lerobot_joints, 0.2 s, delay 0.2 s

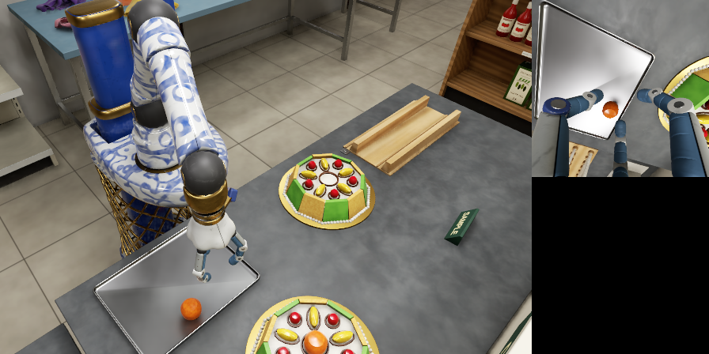R joints 11 25 -8 96 4 60 -16, 508 -142 962, -1 0 -100, 100 -9 -1, 56, tips 0 -36 146, 31 18 147, -31 18 146. Torso joints 495. Base. Camera 940 -403 1675, -53 49 -69, 68 74 1
{"j1.pos": 11.4, "j2.pos": 25.0, "j3.pos": -8.1, "j4.pos": 95.5, "j5.pos": 4.0, "j6.pos": 60.3, "j7.pos": -15.8, "grip.pos": 39, "thumb_x.pos": 0.0, "thumb_y.pos": -36.0, "thumb_z.pos": 146.5, "index_x.pos": 31.0, "index_y.pos": 17.8, "index_z.pos": 146.7, "middle_x.pos": -31.3, "middle_y.pos": 18.3, "middle_z.pos": 146.2, "t1.pos": 494.8, "forward.pos": 0.0, "left.pos": 0.0, "turn_left.pos": 0.0}

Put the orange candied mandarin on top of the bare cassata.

{"j1.pos": 19.2, "j2.pos": 33.3, "j3.pos": -8.6, "j4.pos": 89.7, "j5.pos": 5.5, "j6.pos": 57.5, "j7.pos": -25.2, "grip.pos": 39, "thumb_x.pos": 0.0, "thumb_y.pos": -35.8, "thumb_z.pos": 146.4, "index_x.pos": 31.2, "index_y.pos": 17.8, "index_z.pos": 146.6, "middle_x.pos": -31.3, "middle_y.pos": 18.4, "middle_z.pos": 146.1, "t1.pos": 494.8, "forward.pos": 0.0, "left.pos": -0.2, "turn_left.pos": 0.0}
